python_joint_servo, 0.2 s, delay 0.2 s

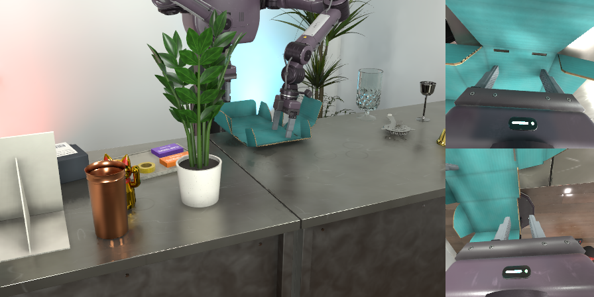R joints 109 28 -126 136 -59 -7 11, 288 -106 115, 2 2 -100, 0 -100 -2, 40. L joints 84 26 -116 92 -52 -1 65, 458 61 16, 0 -19 -98, 100 1 0, 90. Torso joints 866. Base. Camera 1971 -788 603, -87 35 -36, 38 92 -1
right.servo_j([1.904, 0.484, -2.195, 2.367, -1.022, -0.124, 0.186])
right.gripper.move(0.040)
left.servo_j([1.472, 0.459, -2.018, 1.599, -0.906, -0.022, 1.129])
left.gripper.move(0.090)
torso.move(0.866)
base.move(0.000, 0.000, 0.000)

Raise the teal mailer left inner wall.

right.servo_j([1.645, 0.399, -2.258, 2.237, -0.986, -0.349, 0.141])
left.servo_j([1.451, 0.453, -2.028, 1.581, -0.884, -0.034, 1.120])
torso.move(0.869)
